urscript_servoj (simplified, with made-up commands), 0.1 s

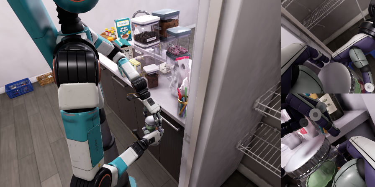R joints -14 24 -47 85 -138 -21 -132, 291 21 901, 27 91 -31, 96 -28 0, 78, tips 13 3 123, 21 99 120, 4 93 123, -13 96 120, -28 92 103. L joints 42 45 -93 118 29 -39 20, 291 20 965, 0 -1 -100, -38 92 -1, 93, tips 15 6 122, 24 -101 120, 6 -102 123, -8 -30 76, -18 -31 68. Torso joints 660. Camera 73 -610 1650, 21 78 -59, 94 -32 -9
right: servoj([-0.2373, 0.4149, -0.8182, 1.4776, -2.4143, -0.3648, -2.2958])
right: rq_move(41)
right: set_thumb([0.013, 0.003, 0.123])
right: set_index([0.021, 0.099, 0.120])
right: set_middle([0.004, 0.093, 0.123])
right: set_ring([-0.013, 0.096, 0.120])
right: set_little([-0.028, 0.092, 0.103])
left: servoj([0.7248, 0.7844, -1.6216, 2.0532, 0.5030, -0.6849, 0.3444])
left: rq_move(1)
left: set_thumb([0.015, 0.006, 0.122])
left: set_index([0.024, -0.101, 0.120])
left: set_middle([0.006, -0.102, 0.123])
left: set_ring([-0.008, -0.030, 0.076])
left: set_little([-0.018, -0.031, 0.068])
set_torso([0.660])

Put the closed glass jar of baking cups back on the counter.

right: servoj([-0.2420, 0.4154, -0.8145, 1.4821, -2.4136, -0.3636, -2.2992])
right: rq_move(80)
right: set_thumb([0.017, 0.049, 0.112])
right: set_index([0.022, 0.085, 0.123])
right: set_middle([0.004, 0.076, 0.122])
right: set_ring([-0.012, 0.086, 0.121])
left: servoj([0.7235, 0.7838, -1.6218, 2.0544, 0.5011, -0.6860, 0.3450])
left: rq_move(2)
left: set_thumb([0.015, 0.007, 0.122])
left: set_ring([-0.008, -0.031, 0.078])
left: set_little([-0.018, -0.032, 0.070])
